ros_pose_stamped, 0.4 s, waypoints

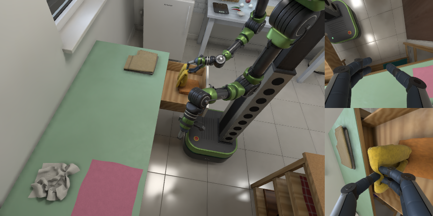R 369 -117 204, 66 1 -75, -75 -1 -66, 0, tips 0 -5 142, 12 8 145, -12 7 145. L 375 495 326, 0 0 -100, 36 93 0, 32, tips 0 25 146, 12 -24 147, -12 -24 147. Base. Camera 492 973 1190, 1 -58 -82, -98 -15 9
right_pose: {position: {x: 0.3690, y: -0.1172, z: 0.2039}, orientation: {x: -0.664, y: 0.657, z: -0.250, w: 0.253}}
right_gripper: {position: 0.0000}
right_thumb: {thumb_x: 0.0000, thumb_y: -0.0054, thumb_z: 0.1421}
right_index: {index_x: 0.0115, index_y: 0.0080, index_z: 0.1452}
right_middle: {middle_x: -0.0115, middle_y: 0.0074, middle_z: 0.1449}
left_pose: {position: {x: 0.3755, y: 0.4950, z: 0.3262}, orientation: {x: 0.183, y: 0.983, z: -0.002, w: 0.002}}
left_gripper: {position: 0.0318}
left_thumb: {thumb_x: 0.0000, thumb_y: 0.0252, thumb_z: 0.1456}
left_index: {index_x: 0.0115, index_y: -0.0237, index_z: 0.1467}
left_middle: {middle_x: -0.0115, middle_y: -0.0237, middle_z: 0.1467}
base: {forward: 0.0000, left: 0.0000, turn_left: 0.000}

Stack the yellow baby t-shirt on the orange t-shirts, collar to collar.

right_pose: {position: {x: 0.2742, y: -0.1187, z: 0.1164}, orientation: {x: -0.703, y: 0.698, z: -0.095, w: 0.098}}
right_thumb: {thumb_x: 0.0000, thumb_y: 0.0093, thumb_z: 0.1338}
right_index: {index_x: 0.0115, index_y: -0.0058, index_z: 0.1389}
right_middle: {middle_x: -0.0115, middle_y: -0.0060, middle_z: 0.1387}
left_gripper: {position: 0.0319}
left_thumb: {thumb_x: 0.0000, thumb_y: 0.0252, thumb_z: 0.1455}
left_index: {index_x: 0.0115, index_y: -0.0238, index_z: 0.1467}
base: {forward: 0.0000, left: -0.0001, turn_left: 0.000}
